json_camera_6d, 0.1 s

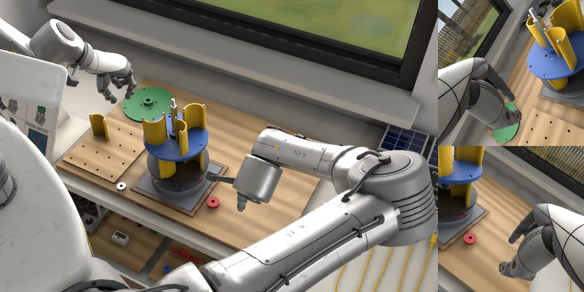R 58 117 1208, -16 64 75, 33 -68 66, 23, tips 14 24 134, 16 78 136, 7 46 80, -11 43 71. L -245 -123 1308, 1 61 80, -92 32 -24, 9, tips 16 -33 134, 16 -69 136, 7 -47 80, -11 -43 71. Camera 1086, 0 -70 -72
{"right": {"position": [0.058, 0.117, 1.208], "rotation": [-0.931, -0.350, 0.101, 0.327, -0.680, 0.656], "gripper": 0.023, "thumb": [0.014, 0.024, 0.134], "index": [0.016, 0.078, 0.136], "middle": [0.007, 0.046, 0.080], "ring": [-0.011, 0.043, 0.071]}, "left": {"position": [-0.245, -0.123, 1.308], "rotation": [0.395, 0.729, -0.559, -0.919, 0.318, -0.235], "gripper": 0.009, "thumb": [0.016, -0.033, 0.134], "index": [0.016, -0.069, 0.136], "middle": [0.007, -0.047, 0.080], "ring": [-0.011, -0.043, 0.071]}}

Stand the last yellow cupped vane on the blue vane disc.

{"right": {"position": [0.058, 0.117, 1.208], "rotation": [-0.931, -0.351, 0.100, 0.327, -0.680, 0.657], "gripper": 0.022, "thumb": [0.014, 0.023, 0.134], "index": [0.016, 0.078, 0.136], "middle": [0.007, 0.047, 0.080], "ring": [-0.011, 0.043, 0.071]}, "left": {"position": [-0.274, -0.120, 1.358], "rotation": [0.525, 0.731, -0.435, -0.849, 0.412, -0.332], "gripper": 0.009, "thumb": [0.015, -0.032, 0.134], "index": [0.017, -0.069, 0.135], "middle": [0.007, -0.047, 0.080], "ring": [-0.011, -0.044, 0.071]}}
